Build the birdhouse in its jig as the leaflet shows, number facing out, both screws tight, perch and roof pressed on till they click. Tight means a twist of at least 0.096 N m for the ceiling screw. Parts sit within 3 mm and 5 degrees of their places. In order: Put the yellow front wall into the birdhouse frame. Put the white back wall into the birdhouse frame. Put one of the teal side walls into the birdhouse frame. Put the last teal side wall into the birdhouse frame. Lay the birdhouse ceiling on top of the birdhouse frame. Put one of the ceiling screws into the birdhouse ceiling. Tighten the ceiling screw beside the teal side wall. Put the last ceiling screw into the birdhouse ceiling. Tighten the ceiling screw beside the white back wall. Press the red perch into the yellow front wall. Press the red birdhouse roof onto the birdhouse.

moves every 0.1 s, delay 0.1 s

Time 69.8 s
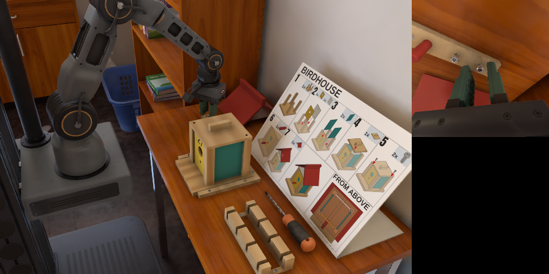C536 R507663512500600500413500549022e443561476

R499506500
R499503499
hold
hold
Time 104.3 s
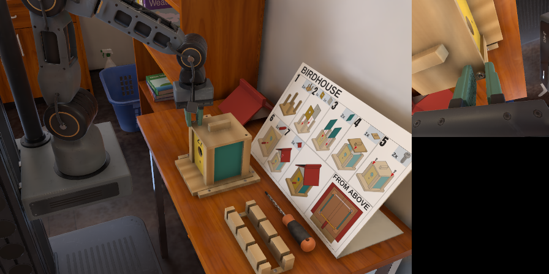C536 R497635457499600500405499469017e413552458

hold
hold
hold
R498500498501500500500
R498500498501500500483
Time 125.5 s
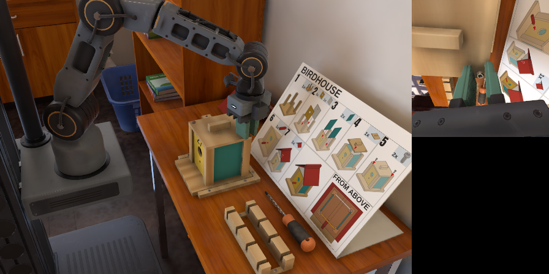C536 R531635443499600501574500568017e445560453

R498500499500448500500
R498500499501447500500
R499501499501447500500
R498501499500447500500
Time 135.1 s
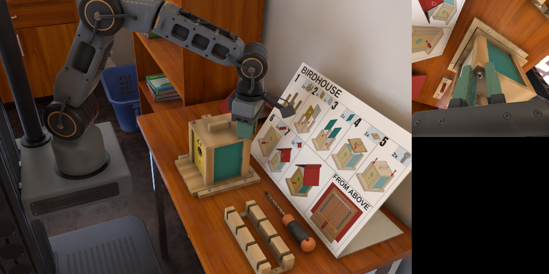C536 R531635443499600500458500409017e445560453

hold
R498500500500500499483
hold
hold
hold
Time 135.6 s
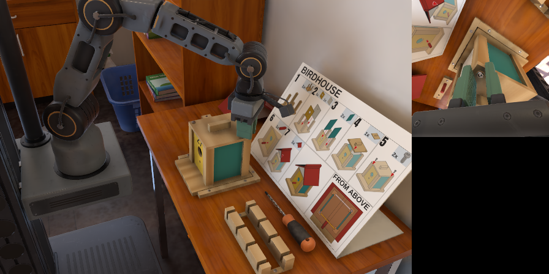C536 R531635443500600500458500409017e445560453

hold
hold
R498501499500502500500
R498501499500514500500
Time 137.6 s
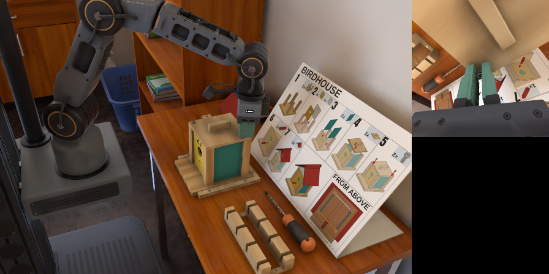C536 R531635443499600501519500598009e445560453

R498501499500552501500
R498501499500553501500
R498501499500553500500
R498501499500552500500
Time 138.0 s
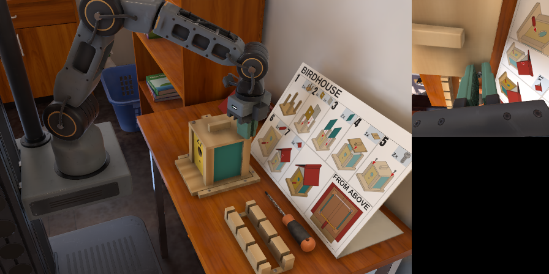C536 R531635443499600501589500546009e445560453

R498501499500553500500
R498501499500553500500
R498501499500553501500
R498501499500553501500
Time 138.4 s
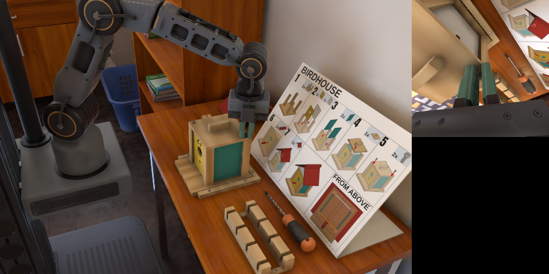C536 R531635443500600501597501477009e445560453

R498501499500553500500
R498501499499553500500
R498501499500552501500
R498501499500544500500
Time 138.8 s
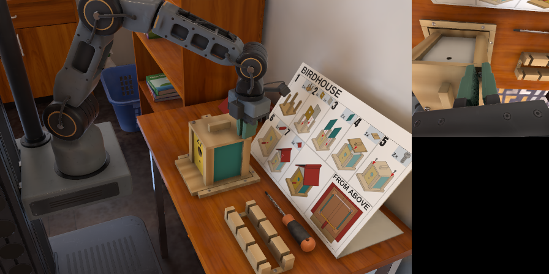C536 R531635443500600501542501409009e445560453

R498501499500533500510
R498501499500518500508
R498501499500506500500
hold
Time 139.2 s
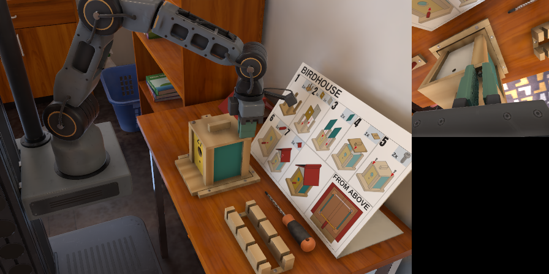C536 R531635443500600500512501401015e445560453

R499501499500498500500
R499501499500486500500
R499500500500473500500
R498500500500460500500
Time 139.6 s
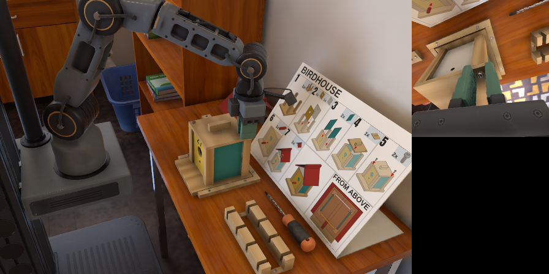C536 R531635443500600500526500403017e445560453

R498500499500451500500
R499501499501448500500
R499501499501447500500
R498501499500448499500
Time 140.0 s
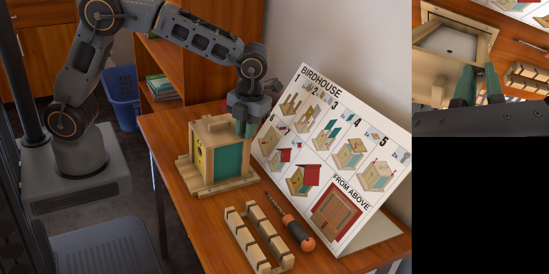C536 R531635443499600501584501446017e445560453

R498500499500448499500
R499500499501447500500
R499501499501447500500
R498501499500447499500
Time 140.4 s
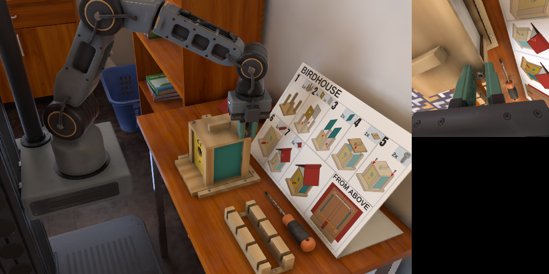C536 R531635443499600501597501523017e445560453

R498500499500447499500
R498500499500447500500
R498501499500447500500
R499500499500448500500
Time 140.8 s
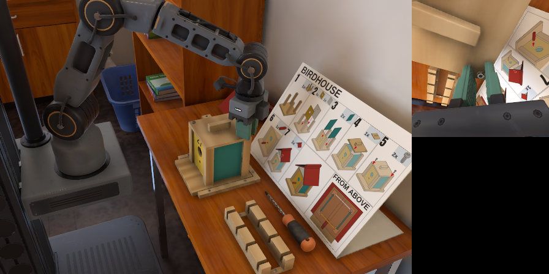C536 R531635443499600501551500586017e445560453

R499500499500448500500
R498501499500448500500
R498501499501447500500
R499500499501447500500
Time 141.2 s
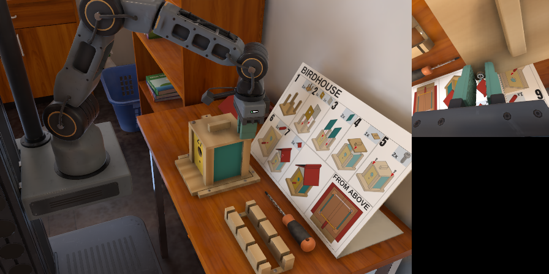C536 R531635443498600500473500596017e445560453

R499500499500448499500
R498501500500447499500
R498501499500447500500
R498501499500447500500
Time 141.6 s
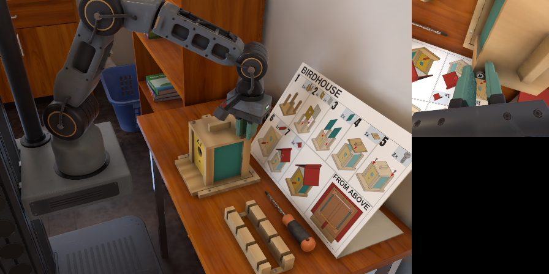C536 R531635443499600500412499547017e445560453

R498500499500447500500
R499500499500447500500
R499500499501448500500
R498501500501447499500
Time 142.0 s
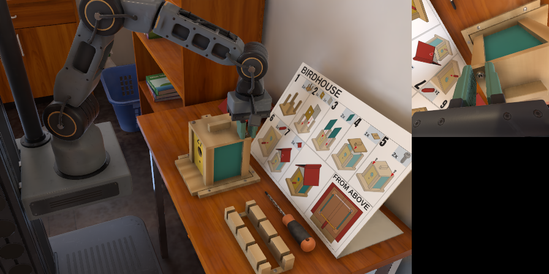C536 R531635443499600499405499469017e445560453

R498501499501449499500
R499500499500457500500
R499500499500466500500
R498501499500481500500
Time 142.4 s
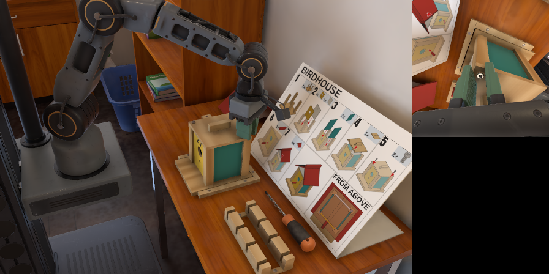C536 R531635443499600500448500415017e445560453

R498501499
hold
R498500499500500499500
hold
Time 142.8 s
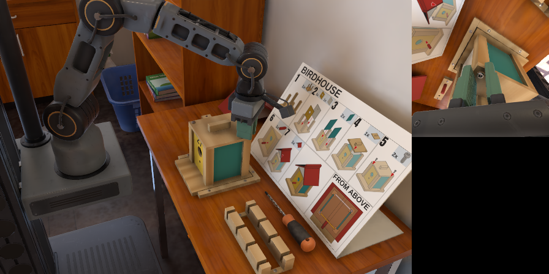C536 R531635443500600500457500410017e445560453

hold
R499501499501500501500
R499500499501500501483
hold
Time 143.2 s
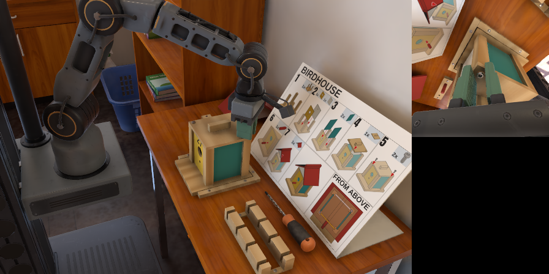C536 R531635443499600501457500410017e445560453

R498500499
hold
hold
hold
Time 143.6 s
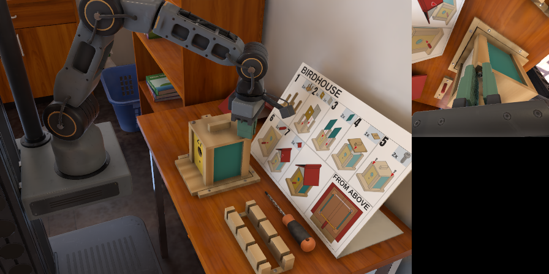C536 R531635443499600501457500410010e445560453

R498501499500502500500
R498501499500513500500
R498501499500527500500
R498501499500539500500
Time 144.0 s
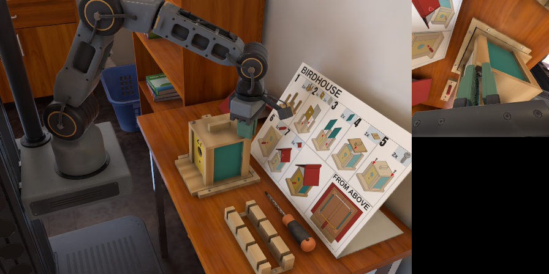C536 R531635443499600501445500417009e445560453

R499501499500548500500
R499501499500552500500
R499501499500553500500
R499501499500553500500
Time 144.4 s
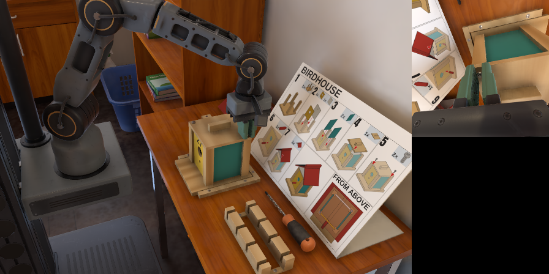C536 R531635443499600501403500475009e445560453

R499501499500552500500
R499501499500552500500
R499501499500553500500
R499501499500553500500
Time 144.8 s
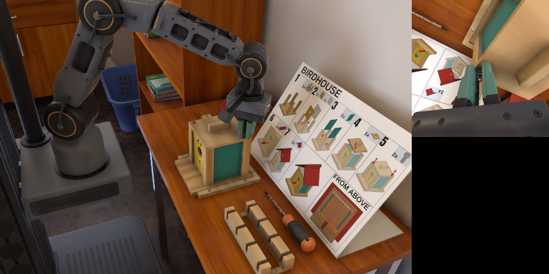C536 R531635443500600500415500553009e445560453

R499500499500552500500
R499500499501552500500
R499500499501553500500
R498500499500553500500
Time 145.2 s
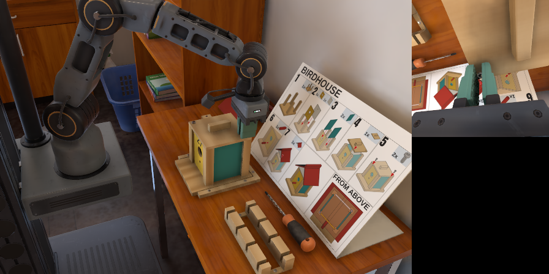C536 R531635443500600500489500599009e445560453

R498500499500553500500
R498500499500553500500
R498500499500552501500
R498500499500552501500
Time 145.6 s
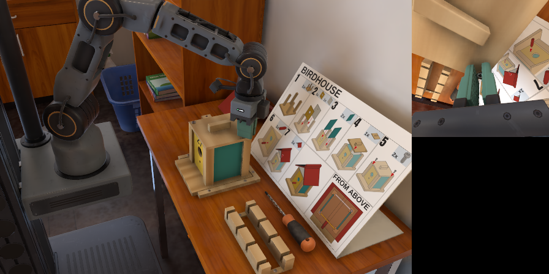C536 R531635443500600500556500583009e445560453

R498500499500552500500
R498500499500552500500
R498500499500552500500
R498500499500553500500
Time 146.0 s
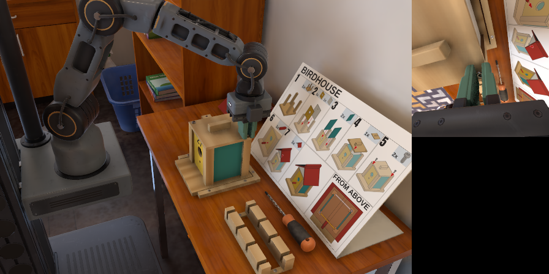C536 R531635443499600500600501508009e445560453

R498500499500553500500
R498500499500553500500
R498500499500552500500
R498500499500553501500
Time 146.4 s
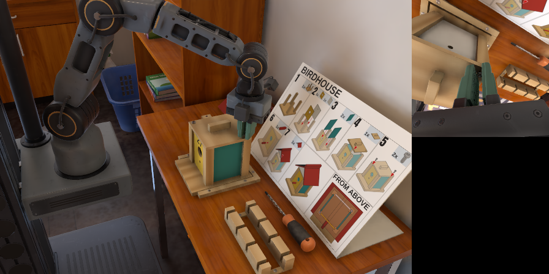C536 R531635443499600500581501441009e445560453

R498500499500551501500
R498500499500543500500
R498500499500534500510
R498500500500520500508
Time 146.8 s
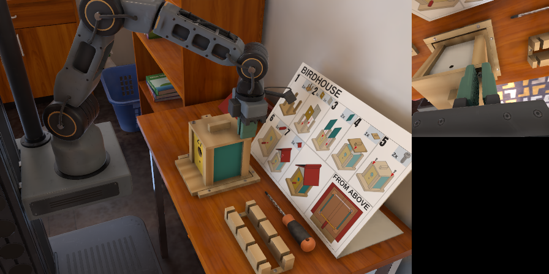C536 R531635443499600500523500403009e445560453

hold
hold
hold
hold
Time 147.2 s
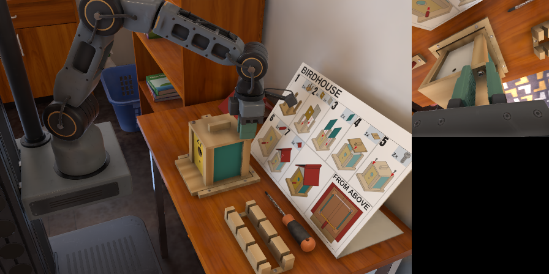C536 R531635443499600500512500401017e445560453

R499501499500498500500
R499501499500487500500
R499500499500473500500
R498500499501460500500
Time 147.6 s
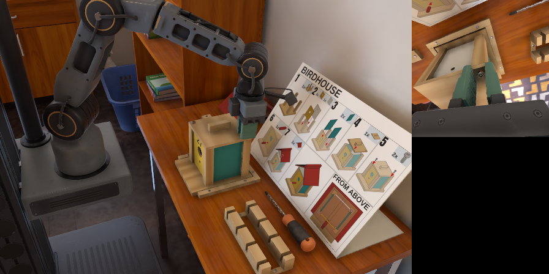C536 R531635443499600500533500406017e446560453

R498501499501453499500
R498501499500450499500
R498500499500448500500
R499500499500447500500
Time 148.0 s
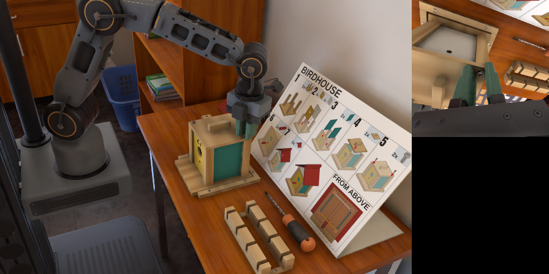C536 R531635443499600500584501445017e445560453

R499501499500449500500
R498501499500449500500
R498501499501448500500
R499500499501449500500
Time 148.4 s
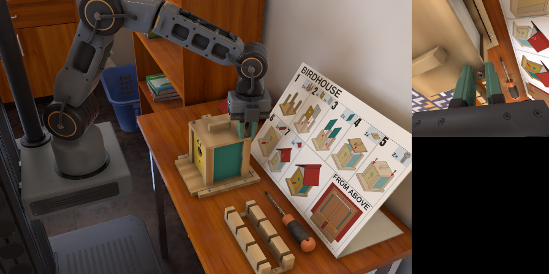C536 R531635443499600500598501521017e445560453

R499500499500448499500
R498500499500448499500
R498500499500449500500
R498501499500449500500
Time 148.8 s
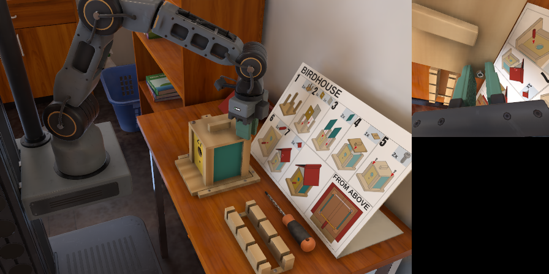C536 R531635443500600500554500584017e445560453

R499501499500448500500
R498500499500448500500
R498501499500448500500
R498501499500449500500
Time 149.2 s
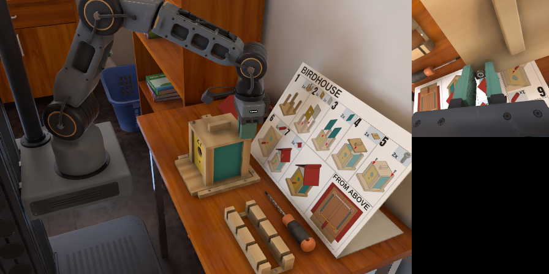C536 R531635443500600500468500595017e445560453

R499501499500449500500
R499500500501449500500
R498500500501448500500
R498500499500447499500
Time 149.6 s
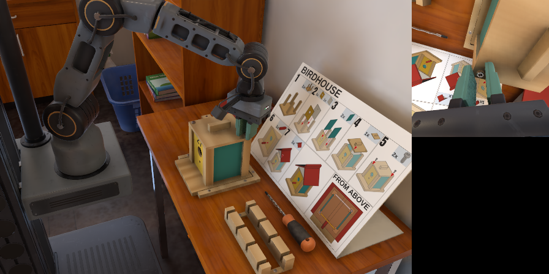C536 R531635443499600501410499544017e445560453

R498501499500450499500
R499501499500458500500
R499501499500467500500
R498500499500481500500
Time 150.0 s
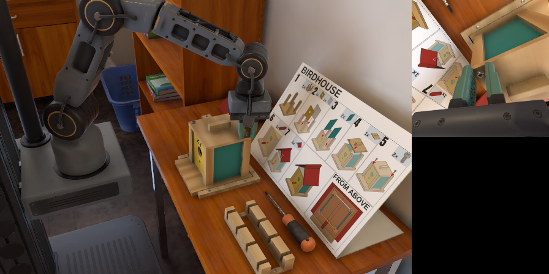C536 R531635443499600501401499487017e445560453

hold
hold
hold
R499501499500500499500
R499501499500500499483
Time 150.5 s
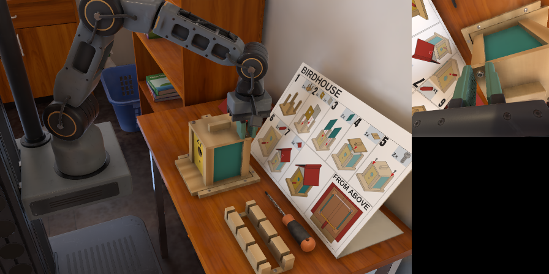C536 R531635443499600501403499476017e445560453

hold
hold
hold
hold
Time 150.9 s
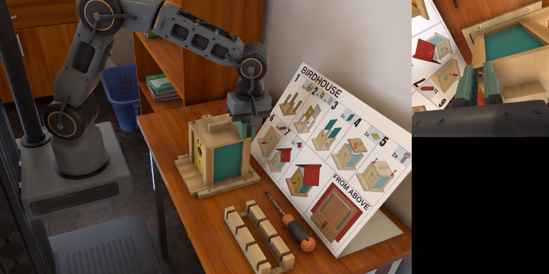C536 R531635443500600500403500476010e445560453

hold
R498501499501502500500
R498501499501513500500
R498501499500526500500
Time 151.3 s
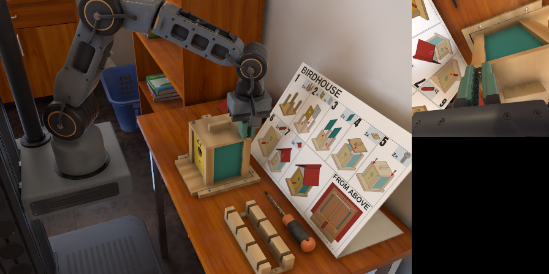C536 R531635443500600501401500484010e445560453

R498501499500538500500
R498501499500547500500
R498501499500550500500
R498501499500551501500
